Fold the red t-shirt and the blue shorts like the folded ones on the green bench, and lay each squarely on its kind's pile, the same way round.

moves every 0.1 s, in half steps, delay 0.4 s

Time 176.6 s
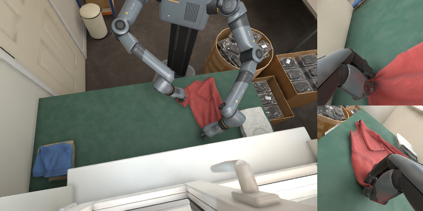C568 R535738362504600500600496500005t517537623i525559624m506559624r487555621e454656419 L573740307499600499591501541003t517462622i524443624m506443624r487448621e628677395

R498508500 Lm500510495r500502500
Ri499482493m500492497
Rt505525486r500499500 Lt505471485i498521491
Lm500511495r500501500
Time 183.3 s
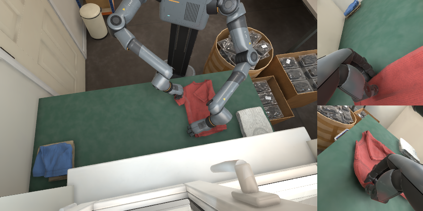C568 R530731365500600500600500507000t516544620i524557624m506556623r487553621e450651420 L556740311500600500595500532019t517470623i525435625m506435624r486435621e622679393

Lt499498501i500505500m500505500r500505500
Lt500497500
Lt500496500i500505500m500505500r500506500
L500510500t500495500i500505500m500505500r501506500
Li500505500m500505500r501506500
L498508500t499501500i499505500m500505500r501506500
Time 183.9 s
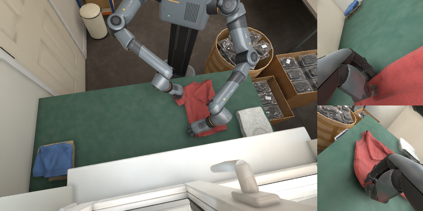C568 R530731365500600500600500507000t516544620i524557624m506556623r487553621e450651420 L556740311500600500595500532016t517470624i525437625m506437625r486437621e622679393

Li499506500m500505500r501506500
Li499506500m500505500r501506500
Li499506499m500505500r500506499
Li499506499m500506500
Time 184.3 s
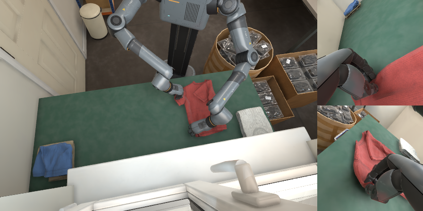C568 R530731365500600500600500507000t516544620i524557624m506556623r487553621e450651420 L556740311500600500595500532008t517468624i524443625m506443625r487444621e622679393

L502508500t500491498i500506498m500502499
Lt502477492i499512495m500505496
Lt504465485i499518491m500508494
Lt505463483i498520490m500509495
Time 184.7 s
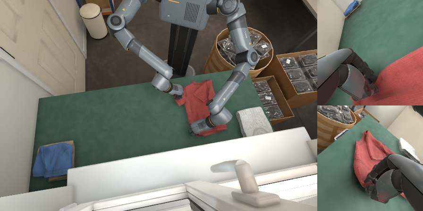C568 R530731364500600500600500507000t516544620i524557624m506556623r487553621e450651420 L556740311500600500595500532004t517470624i524449625m506449625r487452621e622679393

L500510500m500507496
Lt505464482i498521489m500508496
L500508500t505464482i498522489
Li498523488m500509496
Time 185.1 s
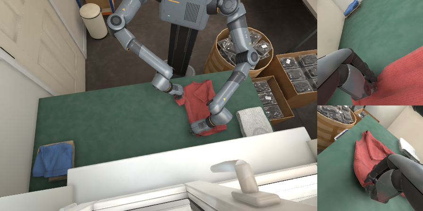C568 R530731364500600500600500507000t516544620i524557624m506556623r487553621e450651420 L556740311500600500595500532000t517465623i524451624m506453623r487453621e622679393

hold
Lt505463481m500509495
L500510500
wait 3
R502490498 L500504500500500502500
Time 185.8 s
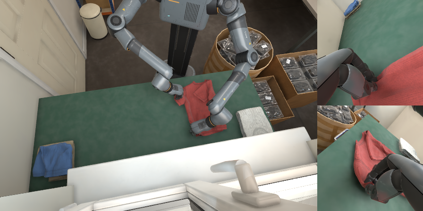C568 R530731365500600500600500507000t516544620i524557624m506556623r487553621e450651420 L556740311500600500595500532000t517465623i524451624m506454623r487453621e622679393

R508478499500498500500 L500498500500502504500
R514468499 L500490498497504506500
R518464502500496500500e505474492 L500484498497504508500
R522464502e509476491 L502482500497504510500
R526468503500496500500 L504484502497504508500
R532472503500496502500 L504486502497504508500
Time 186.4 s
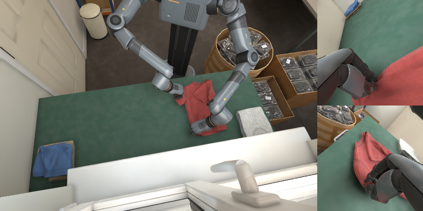C568 R531728364500600500600500508000t516544620i524557624m506556623r487553621e450649420 L556739311498600499595502531000t517465623i524451624m506454623r487453621e623679394

R536474504500498504500 L506486501499504510500
R540476506500498504500 L512486501499504512500
R542478506500498504500 L516490502497504510500
R543484508500498504500 L516492504497504510500
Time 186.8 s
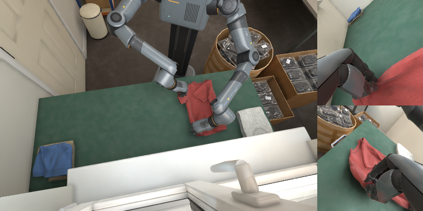C568 R536720365500600500599500511000t516544620i524557624m506556623r487553621e453645418 L556736311492600497596508528000t517465623i524451624m506454623r487453621e625679395

R542488506500498504500e529484487 L516492502497502510500
R542494506500498504500 L516496502499502510500
R544500506498496504500 L516498502499504510500
R543506508497496506500 L516498504497504510500
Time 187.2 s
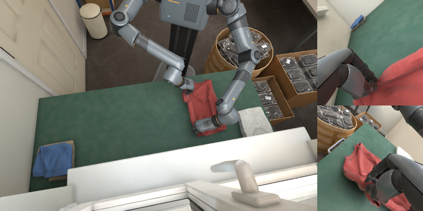C568 R545715366496600500599504513000t516544620i524557624m506556623r487553621e458642414 L559733311484599496595516525000t517465623i524451624m506454623r487453621e627680397

R544508506499498506500 L518498506497502510500t506464482
R544508506499498506500 L518498504499502510500
R544510506497498506500 L518500504499502510500
R541514508497498506500e543498492 L518502504499502510500
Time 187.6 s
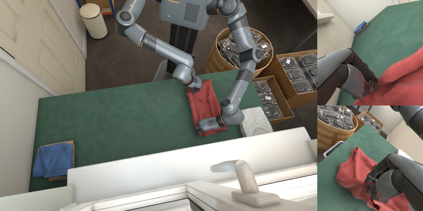C568 R555714368493600499599507515000t516544620i524557624m506556623r487553621e466641411 L562732312477597495594524523000t516464623i524451624m506453623r487453621e629681399

R539514508497498506500e545496492 L516500504497502510500
R536516506497498506500e543504494 L516502504497502508500
R536520506500500504500e543508496 L516504504499502506500
R534524503500500504500 L514504501499500506500
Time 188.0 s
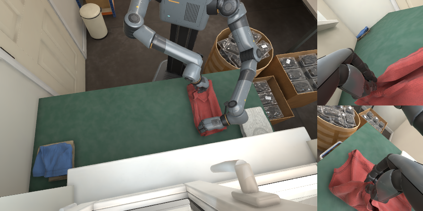C568 R564717369488599498598512516000t516545620i524557624m506556623r487553621e476641409 L566732313469595494593531521000t516464623i524451624m506453623r487453621e630682401

R532530505498500504500 L512506501499500506500
R529534507498500504500 L512508503499500506500
R528532505498500504500 L512508503499500506500
R520528502500500504500t505526486 L510508503500500504500
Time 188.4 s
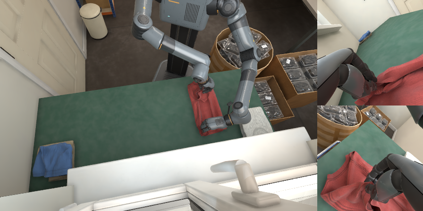C568 R572721371484599498597516517000t516545620i524557624m506556623r487553621e486642409 L569732313464593493591537519000t516464623i524451624m506453623r487453621e631683402

R514520503500500504500 L506506501498500504500
R508510503e508514503 L502502500
R502502500r500499500 L500500502500500500500
Ri498480491
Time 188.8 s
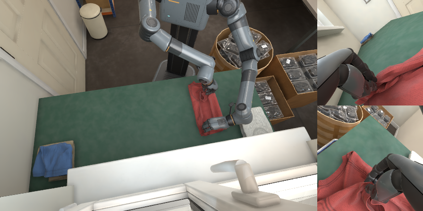C568 R579728372481598497597519517000t516545620i524557624m506556623r487553621e494647409 L572734314460591492589541519000t516464623i524451624m506453623r487453621e631684403

hold
hold
Rt505527485
Rm500490496
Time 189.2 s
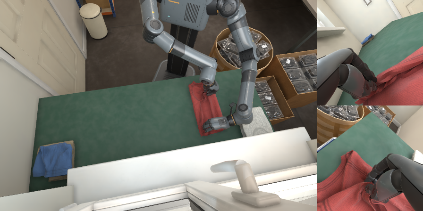C568 R580730372479598496596521517000t516545620i524557624m506556623r487552621e495648410 L572735314459591491589542519000t516464623i524451624m506453623r487453621e631685404

hold
Re494512503
Re494526503
Re496530504 L500500500
R504502502500500502500 L504496500
R508502503500500504500 L510494501
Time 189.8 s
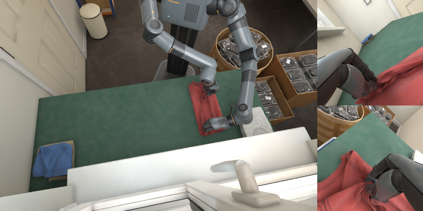C568 R580730372480598496596521517000t516545620i524557624m506556624r487552621e494649410 L572735314459591491589542519000t516464623i524451624m506453623r487453621e631684404

R512502503497500508500 L518494502
R514504503497500512500 L522494502
R514508503497500512500 L520498504
R512508503497500512500 L520502504
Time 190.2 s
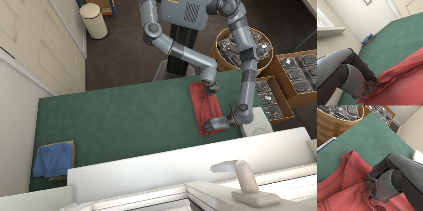C568 R580730372478598496596522517000t516545620i524557624m506556624r487552621e495653410 L573734314459591491589542519000t516464623i524451624m506453623r487453621e632684404

R508508501499500510500 L516504502
R506506501499500508500 L510502501
L504502500
L502500500
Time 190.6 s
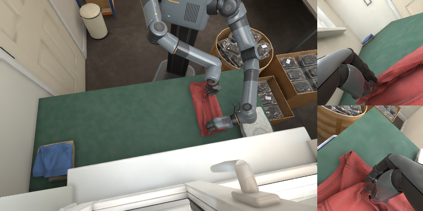C568 R583732373470595494594531516000t516545620i524557624m506556624r487552621e502652411 L578734314459591491589542519000t516464623i524451624m506453623r487453621e633684405

R500500500
hold
hold
Rt505526486 L502500500t506465483i498522489r500499500
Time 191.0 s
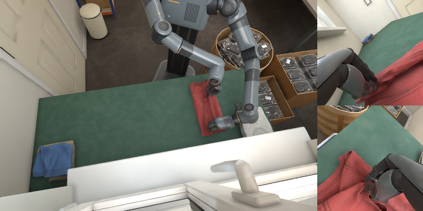C568 R584733373466594494593534516000t516545620i524557624m506556624r487552621e505652412 L579734314459591491589542519000t516464623i524451624m506453623r487453621e633684405

R502500500t504516493i499488495m500497498r500505500 Lt504476489i499512494m500501498r499494501
R504500500500500498500t502494500i500503499m500508500r499514501 L504498500500500496500t502497498i501491501m500488501r499486501
R506498503500500496500t501479503i501514501m500514501r498517500 L504498500501500492500t501513501i502479501m500476502r498478501
R506496503501500494500t501475503i501516500m500516501r499512499 L506498501501500490500t501516501i502478501m500477502r498483500
R506496503501500494500t500479503i501513501m500510501r499509499 L506496503503500488500t500517501i502481499m500484500r499489499
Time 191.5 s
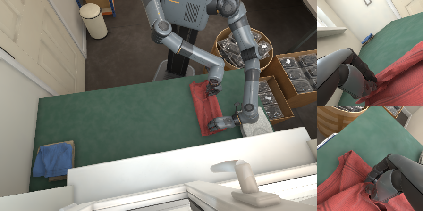C568 R584733373466594494593534516000t516545621i524557624m506556624r487552621e506653412 L579734314459591491589542519000t516464623i524452624m506453623r487451621e633684405

R508496503501500494500t500492501i500505500 L508494503503500486500t500507500i501492499m500494500r500495499
R510494501501500492500 L508494501503500486500i500498499m500499500
R512492501501500492500i500499500 L510494501503500486500
R512490501503500490500 L510492503503500486500e513480495
